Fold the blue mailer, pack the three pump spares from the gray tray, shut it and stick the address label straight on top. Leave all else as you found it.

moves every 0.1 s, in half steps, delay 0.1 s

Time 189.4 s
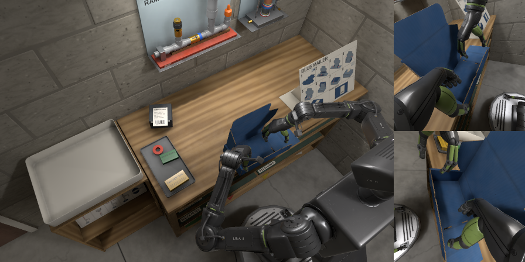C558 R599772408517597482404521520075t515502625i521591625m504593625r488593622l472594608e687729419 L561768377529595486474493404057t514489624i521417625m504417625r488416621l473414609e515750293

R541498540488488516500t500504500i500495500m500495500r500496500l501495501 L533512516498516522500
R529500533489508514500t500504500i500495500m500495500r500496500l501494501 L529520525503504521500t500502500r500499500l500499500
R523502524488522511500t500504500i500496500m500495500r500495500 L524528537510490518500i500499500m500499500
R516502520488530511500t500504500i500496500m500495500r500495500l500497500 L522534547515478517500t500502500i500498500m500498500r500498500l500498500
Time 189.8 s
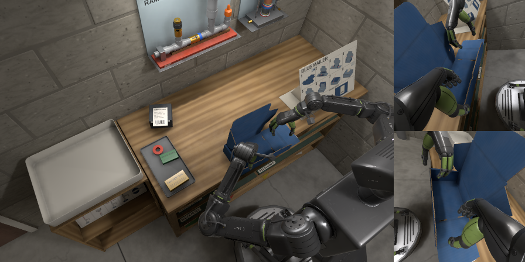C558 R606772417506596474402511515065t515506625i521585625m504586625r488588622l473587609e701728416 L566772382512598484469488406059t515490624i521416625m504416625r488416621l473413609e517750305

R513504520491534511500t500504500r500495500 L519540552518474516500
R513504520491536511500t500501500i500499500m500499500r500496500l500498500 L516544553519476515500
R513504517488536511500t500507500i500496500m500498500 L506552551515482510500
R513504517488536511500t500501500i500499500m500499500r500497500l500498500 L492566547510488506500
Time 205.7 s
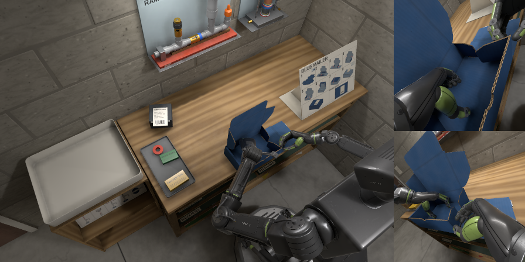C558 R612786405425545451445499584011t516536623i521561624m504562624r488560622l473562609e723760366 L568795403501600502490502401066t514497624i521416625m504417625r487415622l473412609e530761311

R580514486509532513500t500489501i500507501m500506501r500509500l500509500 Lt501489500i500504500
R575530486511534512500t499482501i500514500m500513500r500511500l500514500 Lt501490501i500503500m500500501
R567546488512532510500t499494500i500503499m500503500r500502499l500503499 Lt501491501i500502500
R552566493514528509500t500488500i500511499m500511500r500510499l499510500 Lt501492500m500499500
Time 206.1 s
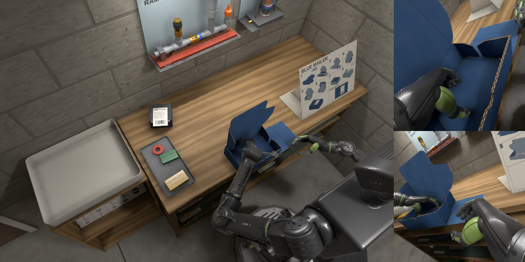C558 R630789404413541473466490593040t515520624i521575626m504574625r488575622l473578610e727759339 L568795403501600502490502401066t514497624i521415625m504417625r487414622l473412609e530761311

R534578498510522506500t500493500i500506500
R510580506507512504500r500506500l500505500
R493572519503506502500e452532508 Lt501493501m500500501
R478546536l500501499 Lt501494501m500500501
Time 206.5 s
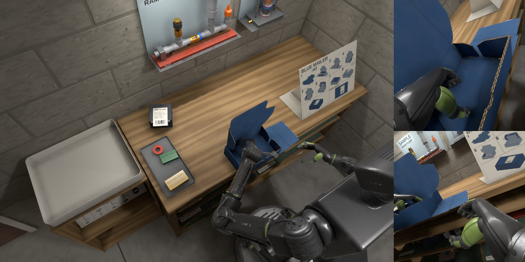C558 R638805404408537491483480597061t515509624i522585625m504585625r488585621l472588610e710768320 L568795403501600502490502401066t514496624i521415625m504416624r487414622l473412609e530761312

R473522542l499502499 Lt501495501i500502501
R478506536
R485500524l499502499 Lt501493501
R491500514 Lt501491501i500502500
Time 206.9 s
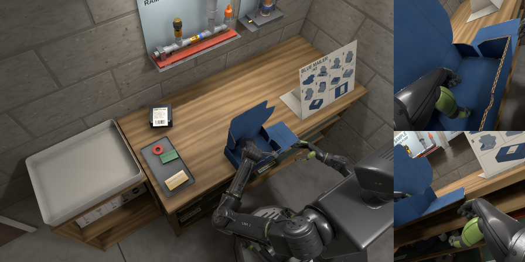C558 R634811411407537492484480597062t515508624i522585625m504585625r488586622l473587610e706772328 L568795403501600502490502401066t514497624i521416625m504417625r487415622l473412609e530761311

Rl500502499 Lt501489501i500503500m500500501
Lt501488500i500504500
hold
R497498501
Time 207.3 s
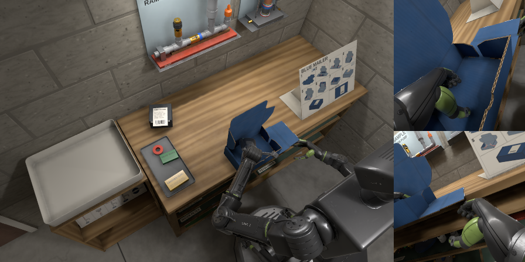C558 R633811413407537492484480597062t515508624i522585625m504585625r488586622l474585610e706773329 L568795403501600502490502401065t514497624i521416625m504417625r487415622l473412609e530761311

R496490502499500497500
R498478503502502494500 Lt501490501i500503500
R498460503505504492500 Lt501492501i500502500m500499500
R497448505509504489500
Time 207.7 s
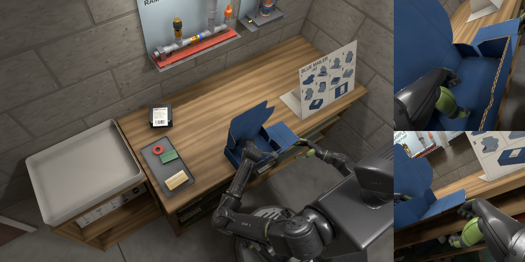C558 R633808413408540494484479597062t515508624i522585625m504585625r488586622l474585610e708772329 L568795403501600502490502401066t514497624i521415625m504417625r487415622l473412609e530761311

R495442508516498486500e546474513
R494444510524492484500i499501500e546476524
R490450512527488484500e537482528 Lt501491500i500503500
R486456510527484484500e527486532 Lt501490500
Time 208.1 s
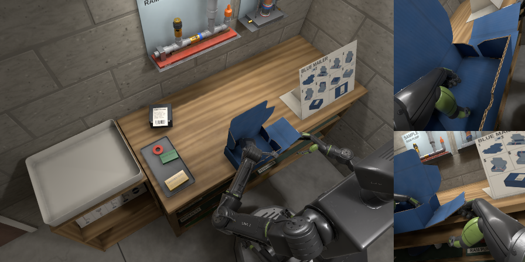C558 R633796414413550497479468592062t515508624i521585625m504585625r488586622l474585610e717766331 L568795403500600502490502401066t514497624i521415625m504417625r487415622l473412609e530761312

R485462512527480484500e521488537 Lm500500501
R484464511526476485500e518490542
R484466511526474485500e517490544 Lt501492501
R484468511526474485500i501501500e516488546 Lt501493501i500502501
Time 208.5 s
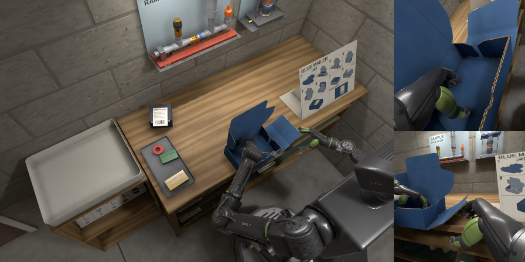C558 R630788416420560495461454580062t515508624i520585625m504585625r488586622l474585610e723764340 L568795403500600502490502401066t514496624i521415625m504416625r487414622l473412609e530761312

R484470511525474487500 Lm500499501
R480472509522474488500
R479474508522472488500 Lt501491500i500502500m500499500
R479476508521470490500 Lt501490501i500503500
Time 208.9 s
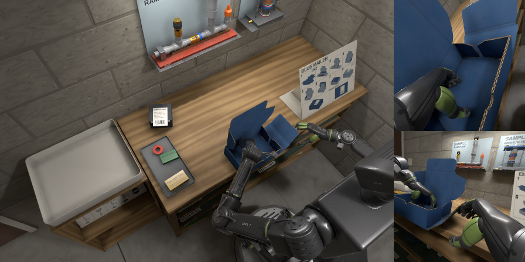C558 R627782417428569492442446561062t515508624i521585625m504585625r488586622l474585610e725761351 L568795403501600502490502401066t514497624i521416626m504417625r487415622l473412609e530761311

R477478509520470491500 Lt501489501m500500501
R476480508520468491500 Lt501490501
R474480507520468491500 Li500503500
R471482505519468493500i501501500
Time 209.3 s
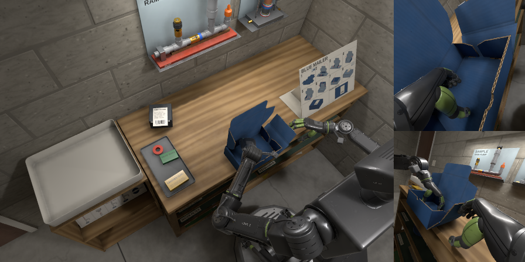C558 R623777418435575487426442536062t515508624i521585625m504585625r488586622l474585610e724760363 L568795403500600502490502401065t514497624i521416625m504417625r487415622l473412609e530761311

R470484507518468495500
R470484507518468495500
R468484506518468497500
R467486503517466499500
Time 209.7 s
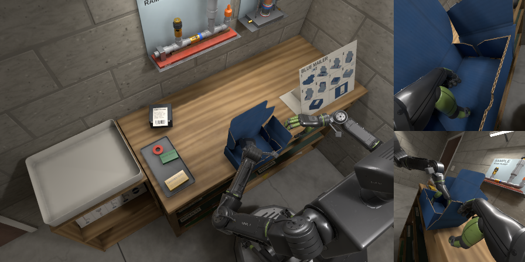C558 R618774419442580483419442508062t515508624i522585625m504585625r488586622l474585610e719759375 L568795403500600502490502401066t514497624i521416625m504417625r487415622l473412609e530761311

R467490500516466501500i500502500
R465494499515466502500
R464496496515468502500i499502500
R463494495515470498500
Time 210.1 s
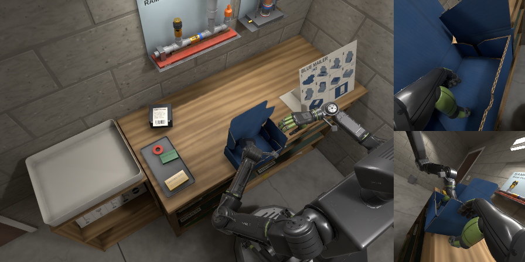C558 R611772418446581479422442477062t515508624i521585625m504585625r488586622l474585610e707760388 L568795403500600502490502401066t514497624i521416625m504417625r487415622l473412609e530761311

R459496490515474488500
R455498488513478480500
R456502487514480474500
R459508486515484469500t500503500i501500500r500499500l499502499
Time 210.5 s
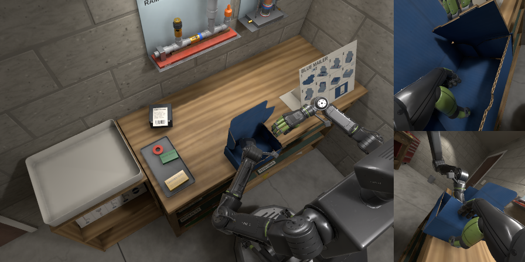C558 R604771415458588479422453459062t515508624i521584625m504585625r488586622l474585610e700759395 L568795403500600502490502401066t514497624i521416625m504417625r487415622l473412609e530761311

R460516484515488469500t500501500m500499500l500498500
R464522486516490470500t500501500i501500500m499500500r500497500l499500499
R470530488518494471500t500508500i500496500m500497500r500497500l499501498
R476532489515498476500t501516499i500493500m500495500r500496500l498502498
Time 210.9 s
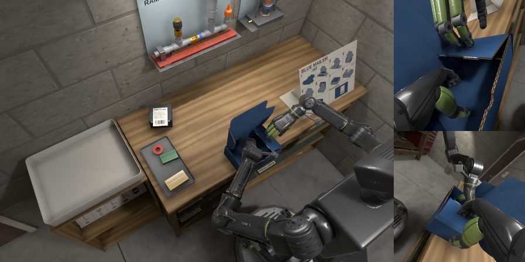C558 R597775412481597488418478447059t515510624i521582625m504585625r488584622l474581611e689755403 L568795403500600502490502401065t514497624i521416625m504417625r487415622l473412609e530761311

R483530494511500483500t502525496i499488499m500493499
R491522499506500490500t500497500i500502500m500498500
R494514501t499490501
Rt499487501i500507500
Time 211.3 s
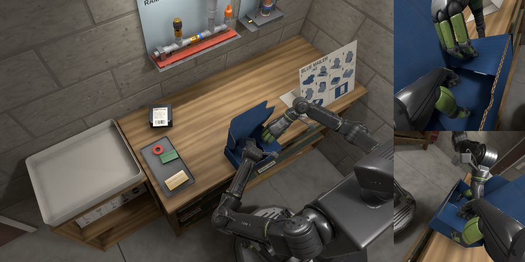C558 R595780411492600495417491445042t516521624i521577625m504579625r488581622l472583609e684754405 L568795403500600502490502401066t514497624i521416625m504417625r487415622l473412609e530761311

Rt500494500
Rt500499500i500501500
R499502502t500503500i500499500r500499500l500499500
R502506497501502498500t500508500i500496500m500499500
